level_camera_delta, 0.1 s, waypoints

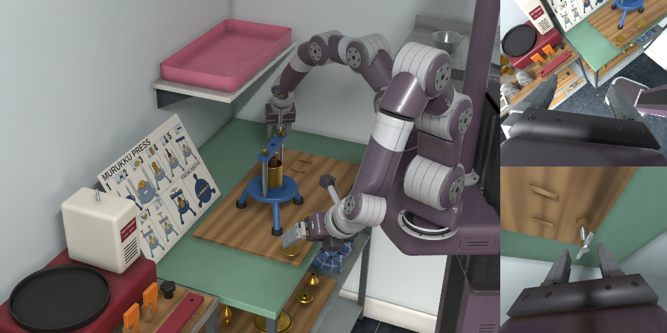R 91 1138 2179, -5 91 40, -99 0 -12, 50. L 122 919 1259, -41 73 54, 91 27 32, 94. Base. Camera 1269, 0 50 86, 100 0 0

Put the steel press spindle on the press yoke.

R497507502500516500500 L500500500500500500500 B500500500
